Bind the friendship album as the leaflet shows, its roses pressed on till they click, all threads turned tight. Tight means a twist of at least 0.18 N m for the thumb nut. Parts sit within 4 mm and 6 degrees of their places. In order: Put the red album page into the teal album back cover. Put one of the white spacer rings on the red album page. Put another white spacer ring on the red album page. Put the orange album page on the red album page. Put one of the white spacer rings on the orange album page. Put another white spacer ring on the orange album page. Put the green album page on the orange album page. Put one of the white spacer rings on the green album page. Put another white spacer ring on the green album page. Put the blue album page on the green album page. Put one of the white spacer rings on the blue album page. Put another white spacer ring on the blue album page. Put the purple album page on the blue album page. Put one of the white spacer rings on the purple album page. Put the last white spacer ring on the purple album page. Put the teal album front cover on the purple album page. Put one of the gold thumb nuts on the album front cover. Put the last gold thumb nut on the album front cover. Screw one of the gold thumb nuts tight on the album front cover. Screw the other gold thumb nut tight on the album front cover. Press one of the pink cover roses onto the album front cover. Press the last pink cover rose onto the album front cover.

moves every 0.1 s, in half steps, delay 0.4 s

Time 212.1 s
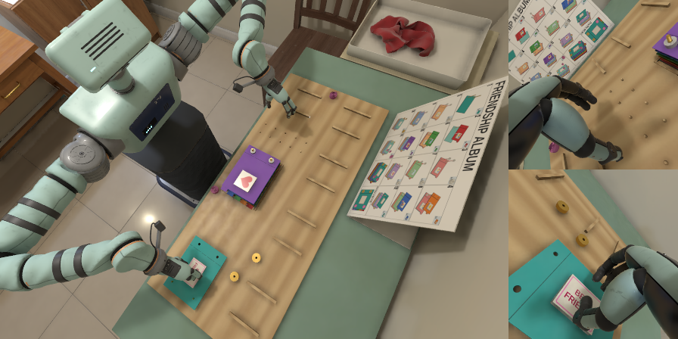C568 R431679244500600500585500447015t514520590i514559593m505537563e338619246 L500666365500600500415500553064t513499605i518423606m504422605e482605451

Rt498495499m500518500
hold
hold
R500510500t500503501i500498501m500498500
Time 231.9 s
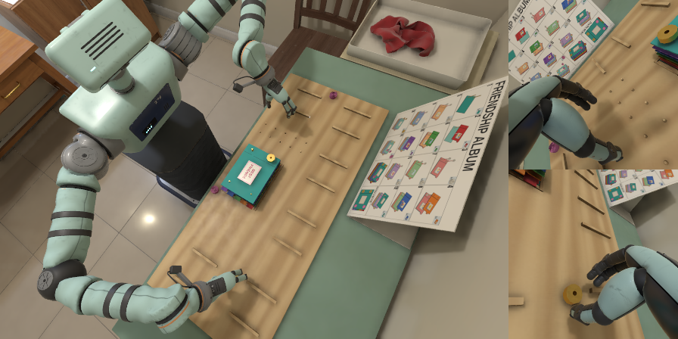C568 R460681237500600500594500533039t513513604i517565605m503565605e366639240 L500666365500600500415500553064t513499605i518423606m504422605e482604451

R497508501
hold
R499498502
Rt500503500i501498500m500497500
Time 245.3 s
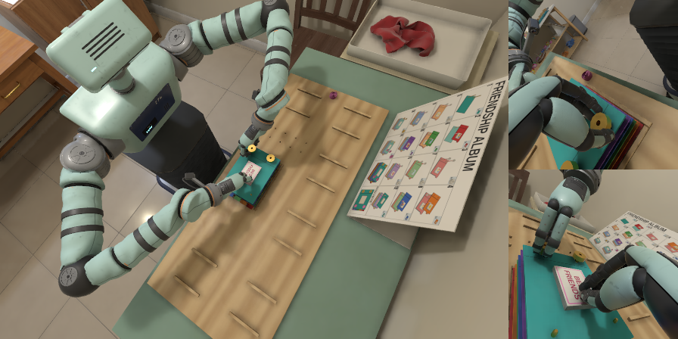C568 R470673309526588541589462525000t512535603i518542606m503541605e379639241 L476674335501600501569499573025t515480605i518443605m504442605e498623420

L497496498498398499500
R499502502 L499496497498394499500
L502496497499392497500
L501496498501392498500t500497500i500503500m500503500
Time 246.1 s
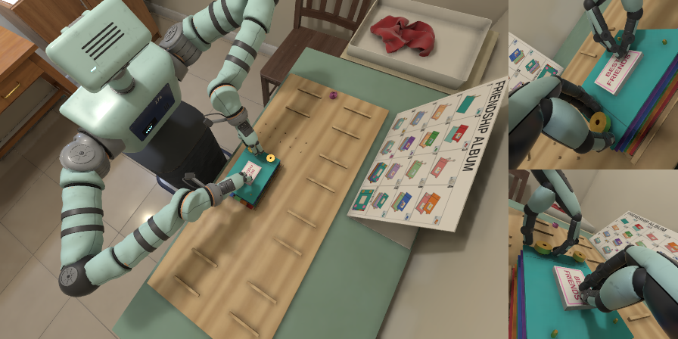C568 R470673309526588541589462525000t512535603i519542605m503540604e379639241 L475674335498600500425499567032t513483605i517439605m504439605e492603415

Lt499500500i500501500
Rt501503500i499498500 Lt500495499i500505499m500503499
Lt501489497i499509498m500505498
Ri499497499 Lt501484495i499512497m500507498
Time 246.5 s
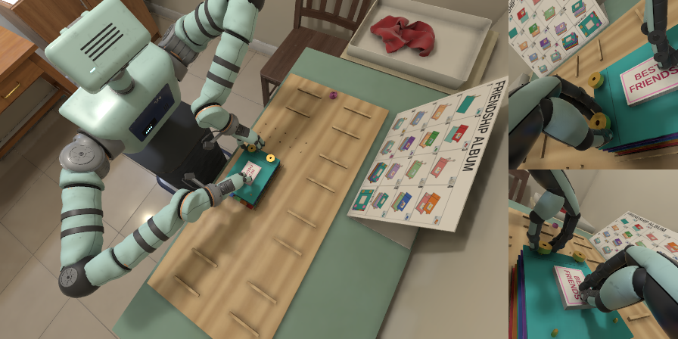C568 R470673309526588541589462525000t512535603i519542605m503541605e379639241 L476673334500600499401500515023t513478605i518443606m504443606e483591395

L501498503m500506498
Lt501484495i500512496m500506498
L501498503
hold
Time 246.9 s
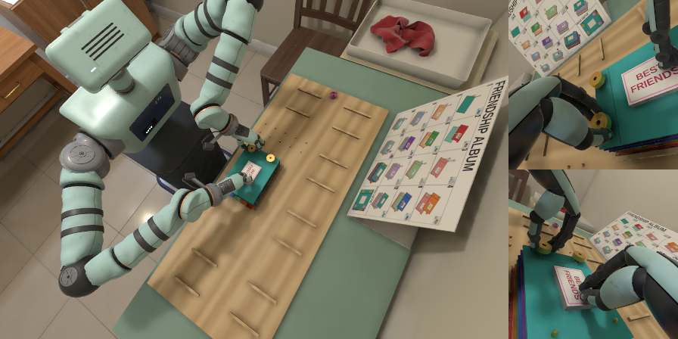C568 R470673309526588541589462525000t512535604i518542605m503541604e379639241 L476673335500600500401500514020t513476604i518444605m503444605e482590394

Ri500498499 Li499511497
hold
Rt501502499 L499498502500524500500
L499498502499568502500
L498498503499596502500
L500498504500606500500
L500498504500608500500
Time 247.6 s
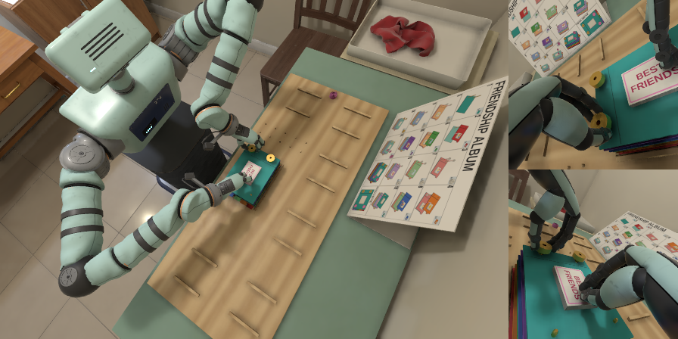C568 R470673309526588541589462525000t512536604i519542605m503541605e379639241 L476673335500600500402500517019t513476604i518445605m503445605e482591394

L500500504499608502500
L500500504499606502500
L501498503499602502500
L502498501499600502500e514548512
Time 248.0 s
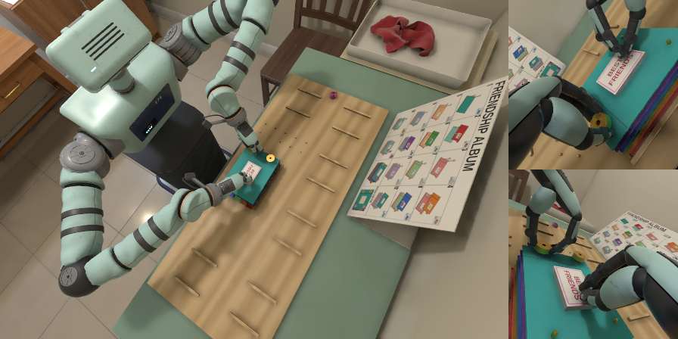C568 R470673309526588541589462525000t512535604i519542605m503540604e379639241 L475673335500600501438499578019t514476604i518445605m503445605e492602413

L500498500497602501500
L500498500499606502500
L500498500501608503500
L498498499500608504500t500491498i499507498m501504499
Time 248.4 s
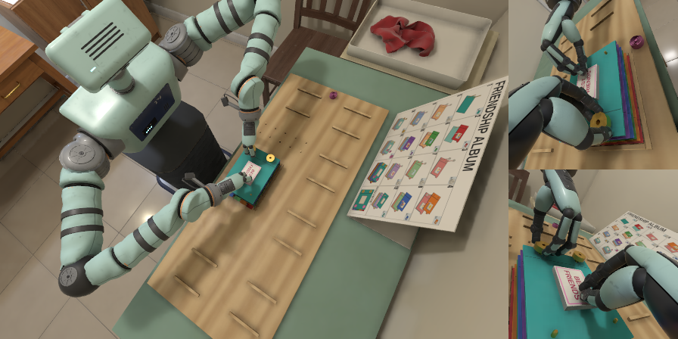C568 R470673309526588541589462525000t512535604i519542605m503541605e379639241 L476674335501600502512498599018t514476604i519445605m503444605e494611427

L497498501501608503500t500498500i500501500m500501500
L497498501500574500500t500501500i500499500m500499500
L497498498500488500500t500501500i500498500m500498500e499496502
L497498501500420500500t499502500i500497500m500497500
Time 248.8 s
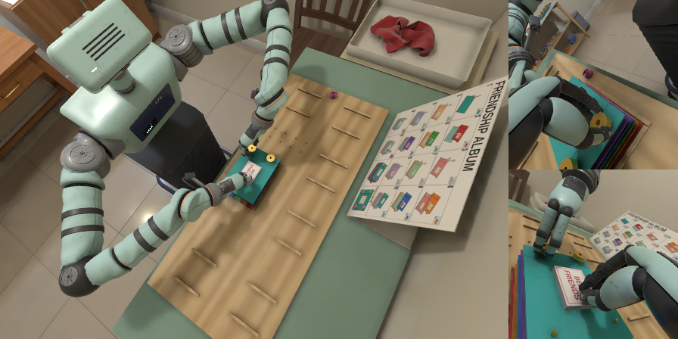C568 R470673309526588540589462525000t512535604i519542605m503540604e379639241 L476674336500600500586499551019t514476604i518445605m503444605e499625417

L499496502500398500500t499502500i500497500m500497500
L497498501500394500500t499504500i500495500m500496500e486460561
L498498499500392500500t499504500
L498496499497394501500
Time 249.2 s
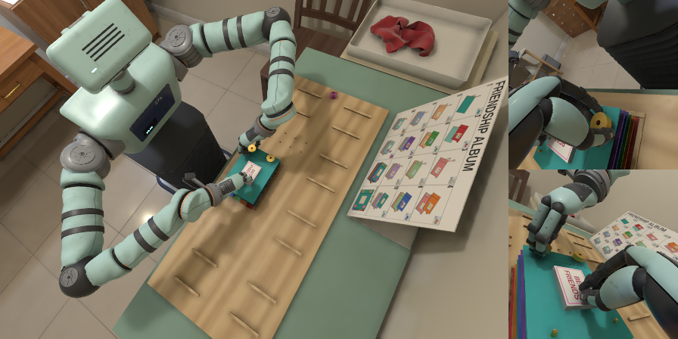C568 R470673309526588541589462525000t512535604i519542605m503541604e379639241 L476674335501600500591499542023t515478605i518443606m503443605e499626413

L496496500497398501500i499499500
L496496500500400500500t499501500i499500500
L497496498498398499500
L499496497498394499500
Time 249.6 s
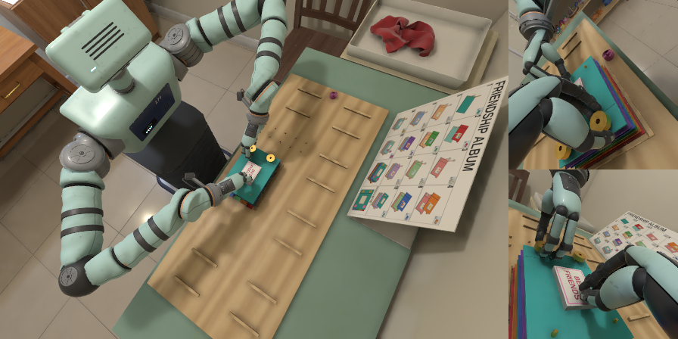C568 R470673309526588541589462525000t512535604i519542605m503541604e379639241 L476674335501600502532498595031t514482605i518438606m503439605e496617426

L500496496499392497500
L499496497499392497500t500496500i500504500m500504500
L498496499501392498500t500494500i500506500m500506500e455434385
L500496500502402497500i500506500
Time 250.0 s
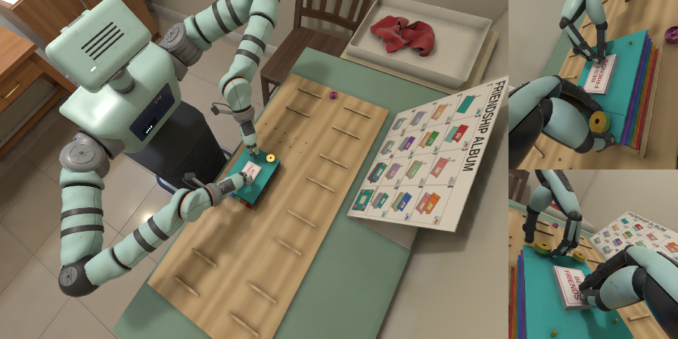C568 R470673309526588541589462525000t512535604i519542605m503540604e379639241 L475674335499600501456499590032t513483605i517438606m503439605e494608424

L500494500503442495500t500495500i500506500m500506500
Lt500498500i500501500m500506500
Lt500496499i500504499m501502499
L501498503498500499500t501489497i500508497m501503498
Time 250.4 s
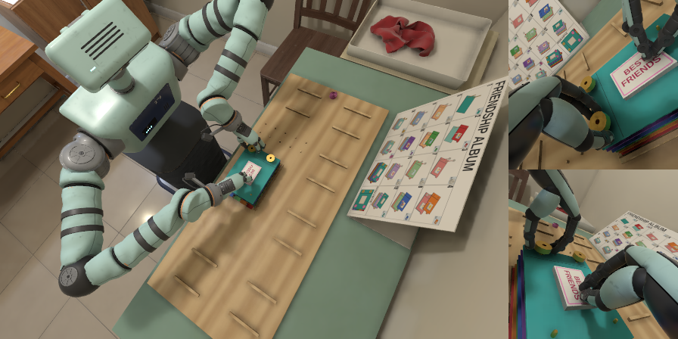C568 R470673309526588541589462525000t512535604i519542605m503540604e379639241 L476674335498600500405498530025t513479605i517442606m503442606e488596403

Lt502483494i500511496m501504497
hold
L499496502500510500500t502483495i499511497m500505498
L497496501502550501500
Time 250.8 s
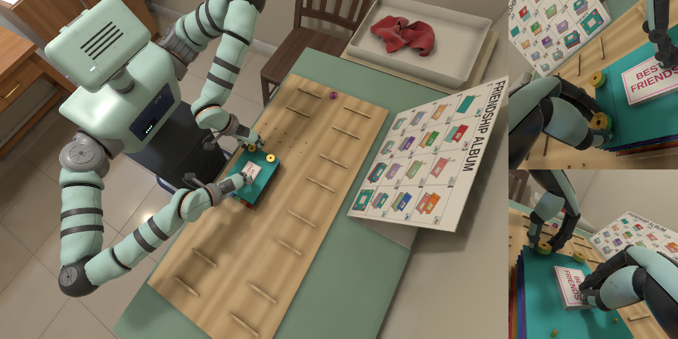C568 R470673309526588541589462525000t512535604i519542605m503540604e379639241 L476674335500600500401500514021t513478605i518444606m503445606e483591394

R498502503 L498496499502588501500
L499496502499604502500
L501498503497606501500
L498498503497608501500
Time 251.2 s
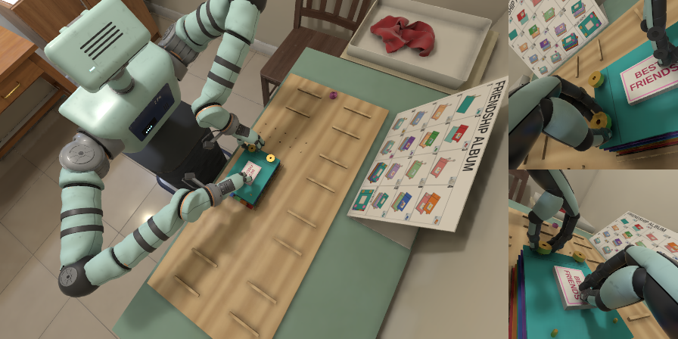C568 R470673309526588541589462525000t512535604i519542605m503541605e379639241 L476674335500600500403500523019t513477604i518445605m504445605e484592396

L498498503499606502500
L499498502499602502500
L499496502499600502500e510542519
L502496501499600502500
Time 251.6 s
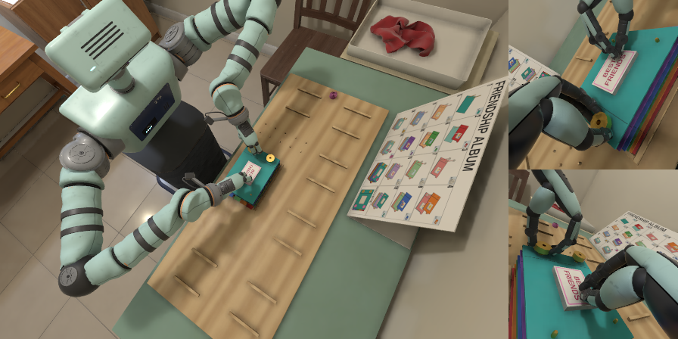C568 R470673309526588540589462525000t512535604i519542605m503540604e379639241 L476674335500600501447499585019t514477604i517445605m503446605e494605416

L502498501499604502500
L499498502499608502500
L497498501500608504500t500488496i500511497m500504499
L497496501501608503500t500495499i500504499m500502500
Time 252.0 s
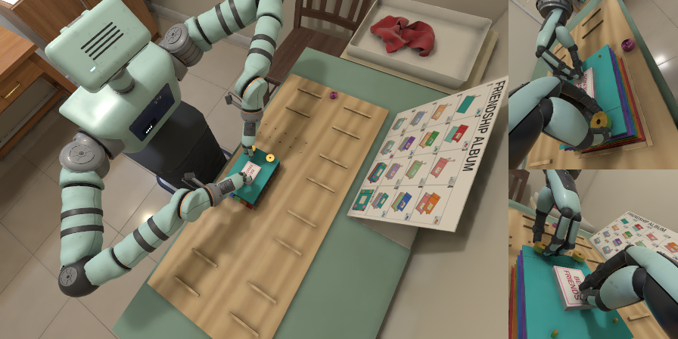C568 R470673309526588541589462525000t512535604i519542605m503540604e379639241 L476674335501600502523498597019t514476604i517444606m503446605e495614428

L497496501502598501500t500501500i500499500m500499500
L497498501502524501500e500504475
L496498500502440501500t500502500i500498500m500498500
L496496502500402500500t500502500i500497500m500497500
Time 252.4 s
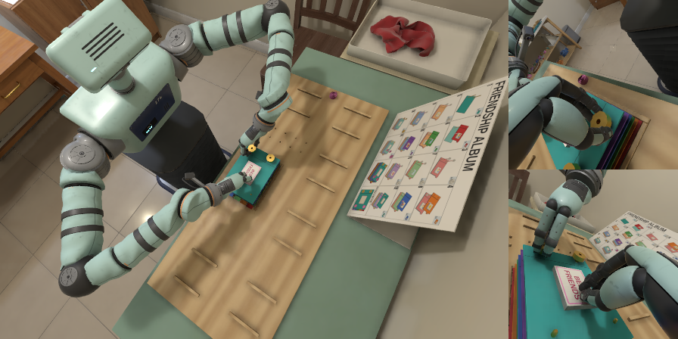C568 R470673309526588540589462525000t512535604i519542605m503541604e379639241 L476674335500600500587500549019t514476604i518444606m503445605e499625419

L498496503500392500500t501504500i500495500m500495500e488466569
L497498501500392500500t500504500m500495500
L497498498500392500500t499503500i500498500
L497496498498396499500
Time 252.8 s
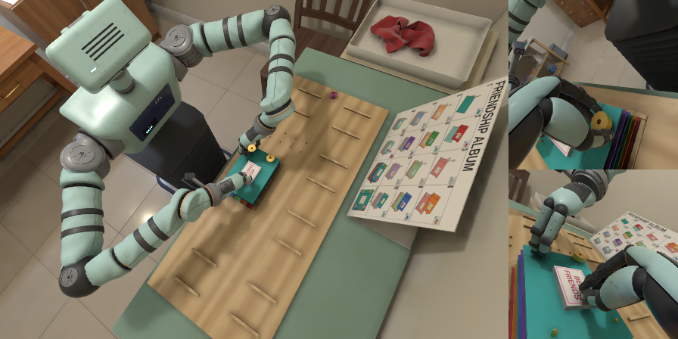C568 R470673309526588541589462525000t512535604i519542605m503541604e379639241 L476674335500600501586499551024t513479605i518442606m503444605e499626415

L496496500497400501500
L496496500497400501500
L498496499498396499500
L499496497498392499500e488452415
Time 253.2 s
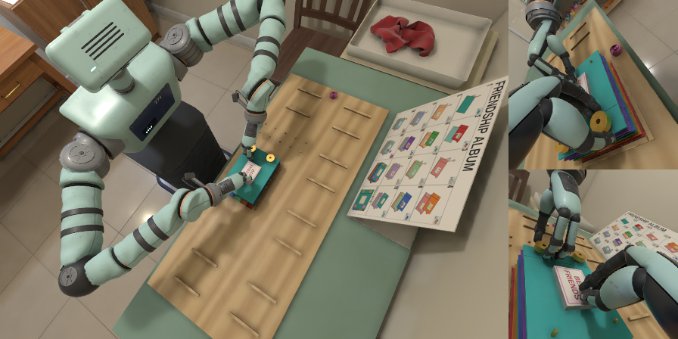C568 R470673309526588541589462525000t512535604i519542605m503541604e379639241 L476674335501600502521498598032t514483605i518438606m503439605e496617427

L499496497499392497500t500498500i500503500m500502500
L499496497501392498500t500494500i500507500m500505500
L498496499501392498500m500505500
L499496502500424496500t500495500i500507500m500505500
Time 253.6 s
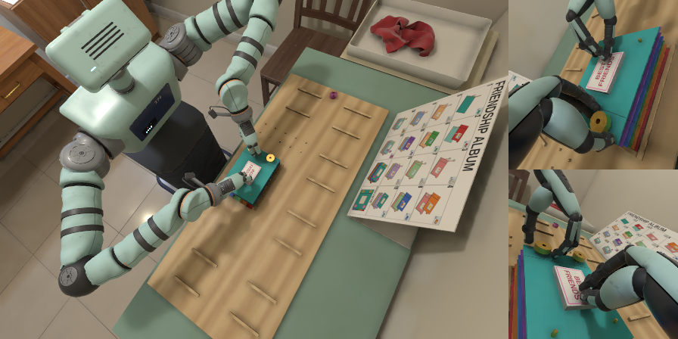C568 R470673309526588540589462525000t512535604i519542605m503540604e379639241 L476674335499600501446499584032t513483605i518438606m503438605e494609422

L500494500500468496500t499500500i500507500m500506500
Lt500501500i500502500
Lt500497499i500504498m500501499
Lt501489498i500507498m501501499
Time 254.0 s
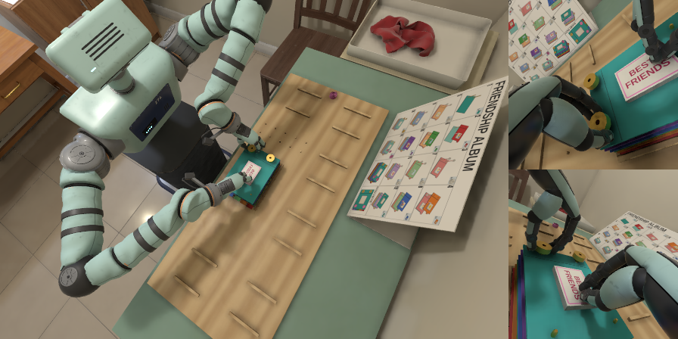C568 R470673309526588541589462525000t512535604i519542605m503541605e379639241 L476674335499600500402499521023t513479605i518444606m503443605e487595399

L496498502500532500500t501483495i499510496m501503498
L496498502500578500500t501481494i499512496m500505498
R498502503 L500498504500600500500t501483495i499513496m500506498
L500498504499606502500
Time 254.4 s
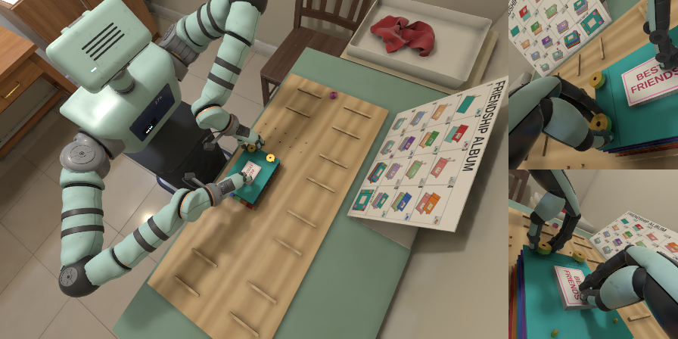C568 R470673309526588541589462525000t512535604i519542605m503540604e379639241 L476674335500600500401500514021t513479605i518446606m503445606e484593395

R498502503 L500498504499608502500
L500498504500608500500
L500498504499606502500
L501498503499600502500
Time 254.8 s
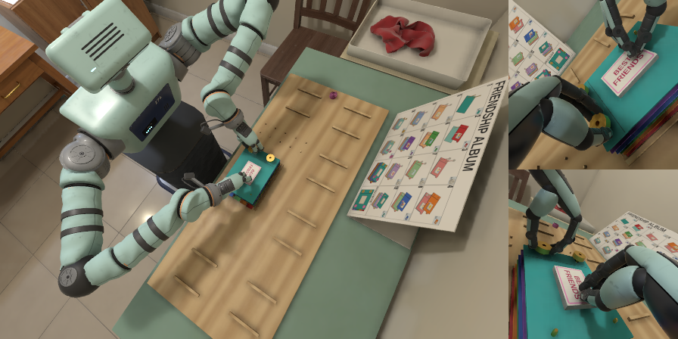C568 R470673309526588541589462525000t512535604i519542605m503541605e379639241 L475674335500600501425499566018t514476604i518447606m503445605e492601408

L503498502497600501500e512546511
L502498501497604501500
L502498501498606503500
L502498501501608503500
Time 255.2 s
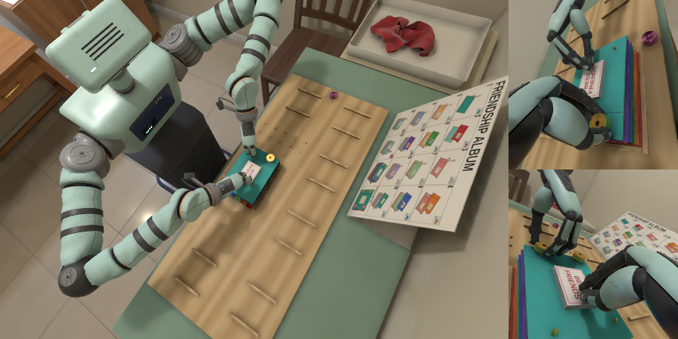C568 R470673309526588541589462525000t512535604i519542605m503541605e379639241 L475674335500600502497498600018t514476604i518446606m503445605e495612426

L500498500501608503500t499492498i500507498m500503499
L500498500499606502500t500501500i500501500m500501500
Li500499500m500499500
L498496499500472500500t500501500i500498500m500498500
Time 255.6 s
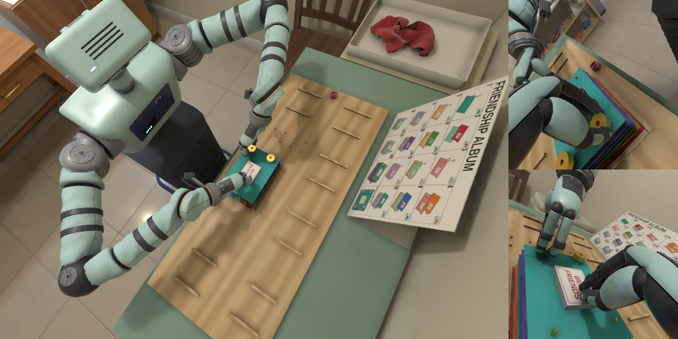C568 R470673309526588540589462525000t512535604i519542605m503541605e379639241 L476674336501600501569499572018t514476604i518446606m503445605e498622424

L497498501503412499500t499501500i500498500m500497500e496480560
L499498502500396500500t500502500i500497500m500497500
L498496499498392499500t499506500i499492499m500494500
L498496499500392500500t499505500m500496500
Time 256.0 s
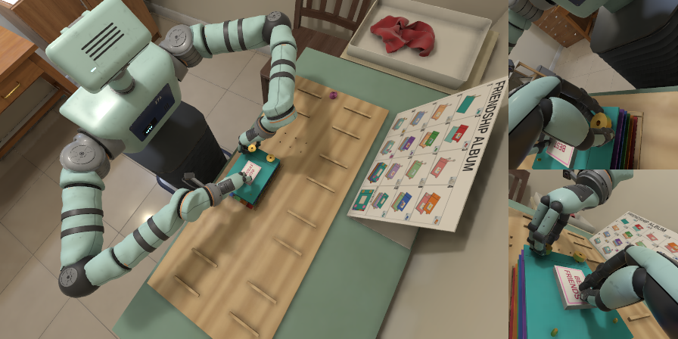C568 R470673309526588541589462525000t512535604i519542605m503541605e379639241 L476674335500600500596500528021t515479605i518445606m503445605e500628411

L497496501499396502500t499502500i500496499
L497496501498400499500t499500500
L498496499498400499500i500501500
L498496496498396499500e496466450
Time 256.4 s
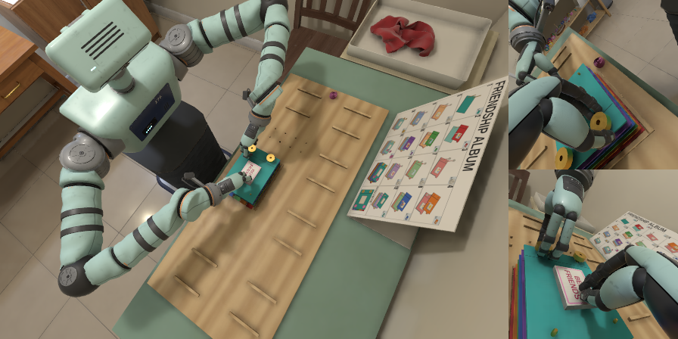C568 R470673309526588540589462525000t512535604i519542605m503541605e379639241 L476674335501600501547498588029t514482605i518440606m503440605e498622425

L499496497498394499500
L499496497499392497500
L499496497499392497500t500495500i500504500m500505500e469434388
L500496500502392497500t500494500
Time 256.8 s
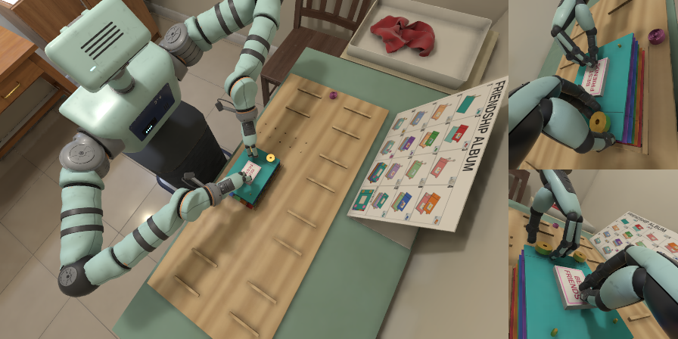C568 R470673309526588540589462525000t512535604i519542605m503541605e379639241 L476674335499600501471499596032t513483605i518438605m503439605e495613426

L500494500502410497500i500505500m500506500
L500494500500452496500t500495500i500505500m500506500
Lt500495499m500501499
Lt500499499i500501500m500502499
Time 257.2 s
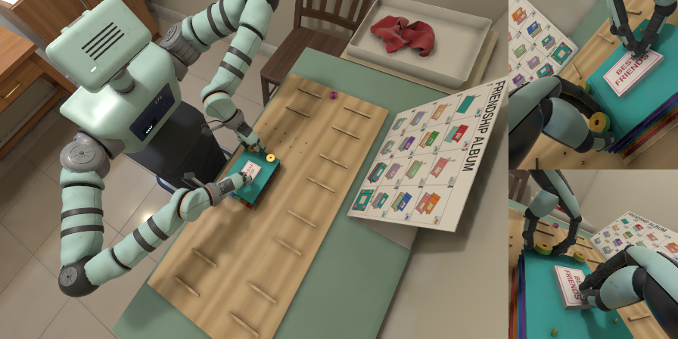C568 R470673309526588541589462525000t512535604i519542605m503541605e379639241 L476674335498600500410499544028t513481605i518440605m503441606e491601407

Lt500494498i500503499m501503498
L499498502502516501500t501488496i500507498m501506498
L499498502502558501500
L498496503500594500500t500489497
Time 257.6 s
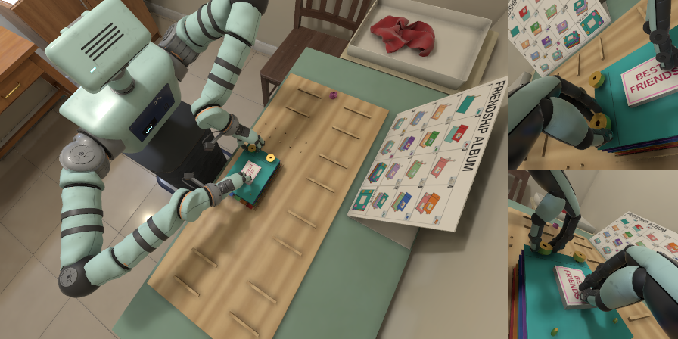C568 R470673309526588541589462525000t512535604i519542605m503541605e379639241 L476674335500600500401500514022t513478605i518444605m503444606e484593395

L500496504497606501500t500488497
L500498504499606502500t499487496i499506498m500506498
L498498503500608500500t499485496i499507498
L498498503499606502500i499508498
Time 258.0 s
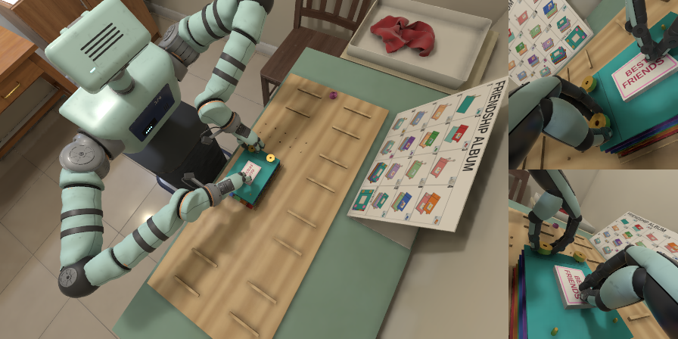C568 R470673309526588541589462525000t512535604i519542605m503541605e379639241 L475674335500600501410499543019t514476604i518446605m504444605e488597400

L501496503499602502500t498486496m500507498
L502496501497600501500e510546519
L502498501496602502500
L502498501498604503500
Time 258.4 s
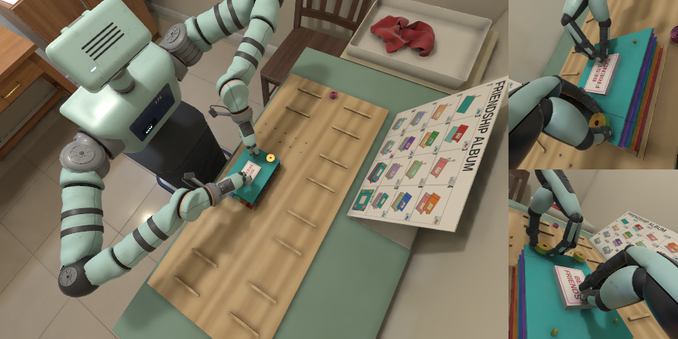C568 R470673309526588540589462525000t512535604i519542605m503541605e379639241 L475674335500600502470498595018t515475604i518445605m503444605e495610422

L501498498499606502500
L501496498499608502500t498490497i500506498m501505498
L500496500501608503500t499497499i500502499m500501499
L498496499502588501500t500501500i500499500m500499500
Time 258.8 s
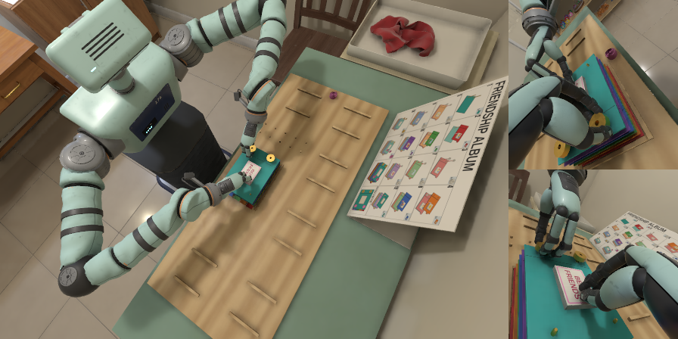C568 R470673309526588540589462525000t512535604i519542605m503541605e379639241 L475674336501600501546499589017t515475604i518445605m502445605e497620428

L497496498500508500500t500501500i500498500m500499500e500500484
L497496498500430500500t499502500i500498500m500498500e497486549
L499498502501400498500t499502500i500497500m500497500
L499498502500394500500t499504500i500495500m500495500
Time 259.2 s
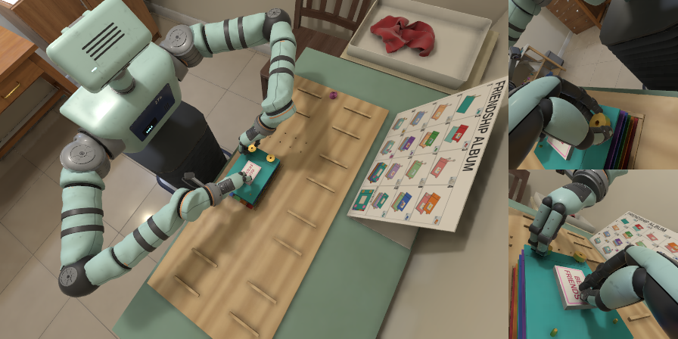C568 R470673309526588540589462525000t512535604i519542605m503541604e379639241 L476674336500600500596500529019t515476604i518445605m503444605e500629414

L497496501498392499500t499505500i500495500
L497496501498392499500t498504500i500497500m501497500
L497496501499396502500
L496498500499398502500
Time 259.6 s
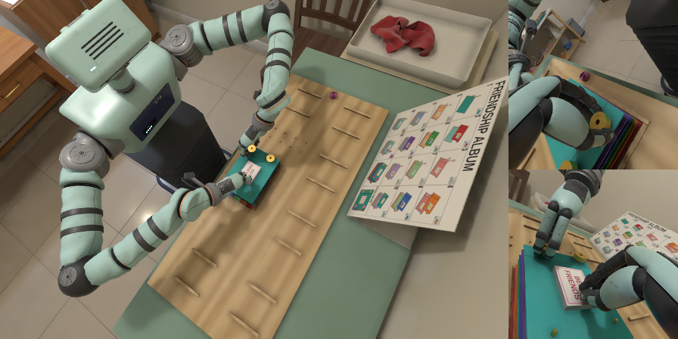C568 R470673309526588540589462525000t512535604i519542605m503541604e379639241 L476674335501600501571499571025t515479604i518442605m503442605e499626420

L497498498498396499500
L499496497499392497500e496460434
L501496498499392497500
L501496498499392497500t500497500i500502500m500503500
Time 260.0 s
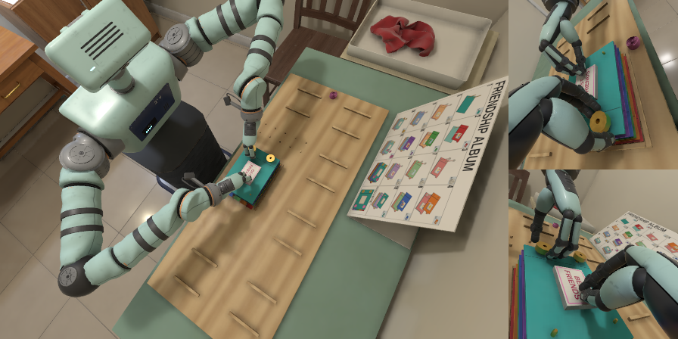C568 R470673309526588540589462525000t512535604i519542605m503541605e379639241 L476674336499600502497498600032t513483604i518438605m503438605e496616428

L501494498501392498500t500494500i500504500m500505500
L500494500502400497500i500504500m500505500
L499494502503438495500t500495500i500504500m500505500
L499496502502478497500t500496500i500504500m500505500
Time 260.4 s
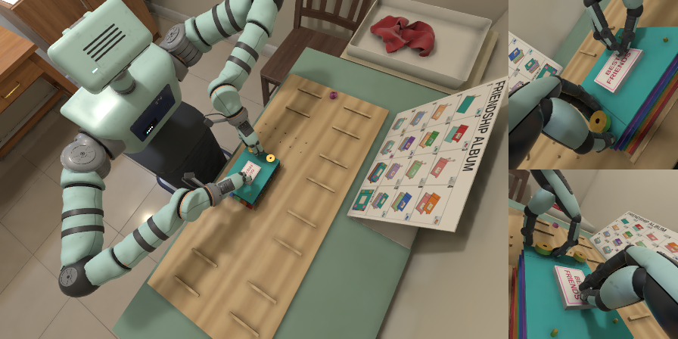C568 R470673309526588540589462525000t512535604i519542605m503541604e379640241 L476674335498600500425499567033t513483604i518438605m504438605e494607416

Lt500501500i500504500m500505500
Lt500498499i500501500m500501499
Lt501491498i500504499m500502499
L497498501500508500500t501484496i499507498m500503498
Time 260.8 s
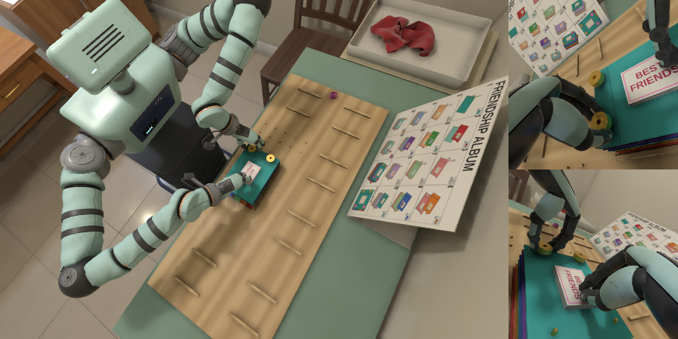C568 R470673309526588541589462525000t512535604i519542605m503541605e379640241 L476674335500600500401500515022t513478605i518442605m504444606e486596396

L497498501500546500500t501483495i499509497m500505498
R501502503 L500498500500586500500t501484495i499510497m500506498e544556580
L499498502499602502500i500511497
L499498502499606502500i500510497
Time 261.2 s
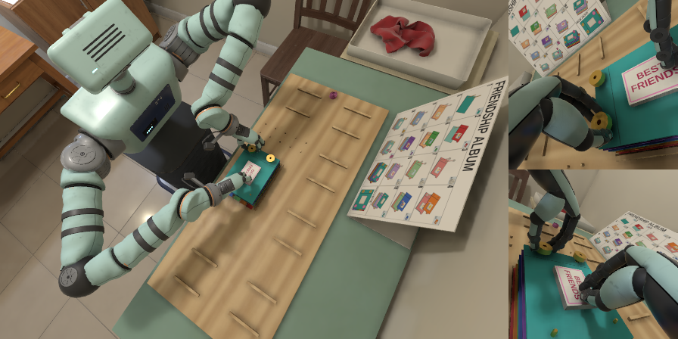C568 R470673309526588540589462525000t512535604i519542605m503541605e379640241 L476674335500600500401500515020t513477604i518444605m503445605e486595395

L499498502499608502500
L499498502499608502500
L499498502499604502500
L499498502497602501500
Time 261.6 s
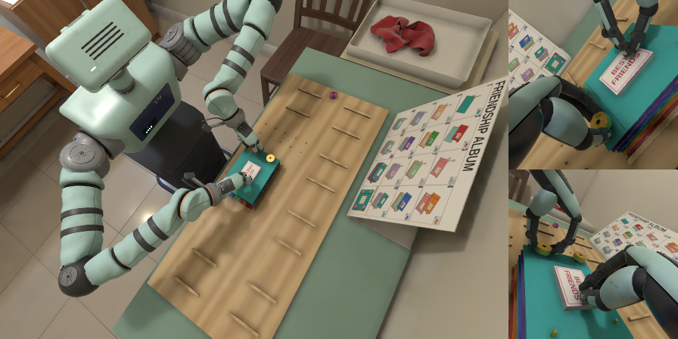C568 R470673309526588540589462525000t512535604i519542605m503540604e379639241 L475674335499600501430499571019t512476604i518444605m503445605e493605411

L499498502497604501500
L499498502499606502500
L497498501501606503500
L497498501501608503500t501488497i500509498
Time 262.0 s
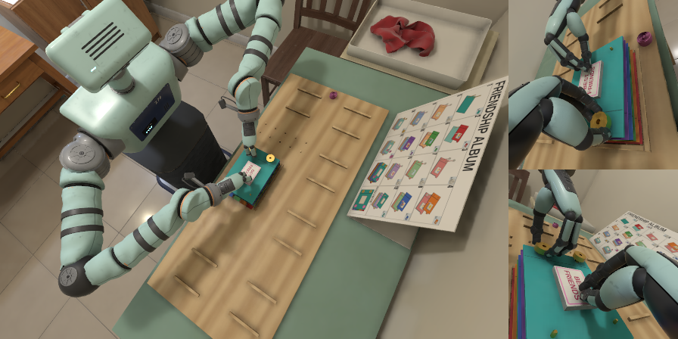C568 R470673309526588540589462525000t512535604i519542605m503540604e379639241 L476674335501600502504498600019t513476604i518444605m503445605e496615427

L497498501499608502500t500495499i500503499m500502499e510528418
L497498501500598500500t501500500i500499500m500499500
L497498501500524500500t501501500i500498500
L497498501501440498500t500501500i500498500m500498500
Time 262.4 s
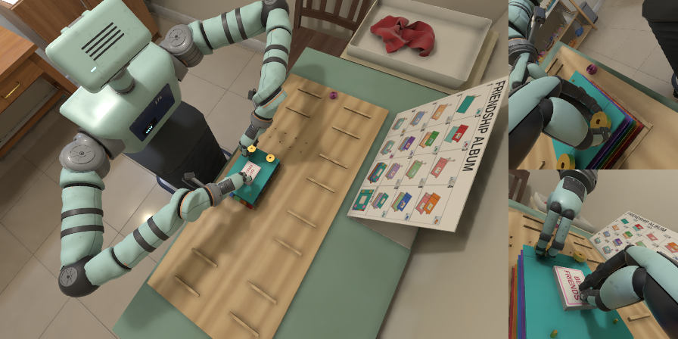C568 R470673309526588540589462525000t512535604i519542605m503540604e379639241 L476674335500600501581499558019t513476604i518444605m503445605e499626419

L498498503501402498500t500501499i500497500m500497500e494476568
L499496502500392500500t500503499i500496500m500495500
L499496502500392500500i500498500
L498498499498394499500t500503500m500496500
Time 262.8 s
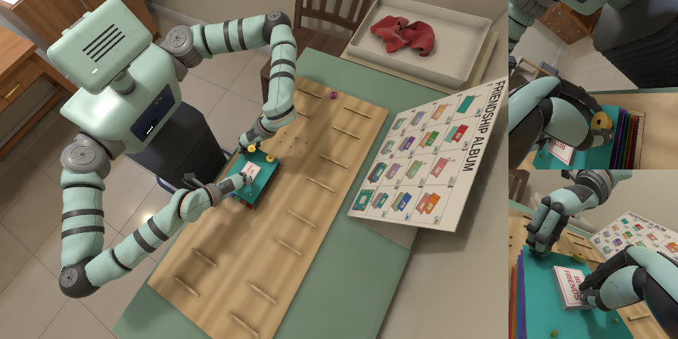C568 R470673309526588541589462525000t512535604i519542605m503540604e379639241 L476674335500600500594500534022t513478605i518442605m503444605e500628412

L498498499498396499500
L496496500500400500500
L496496500498398499500t500501501i500499500m501500500
L499496497497394498500
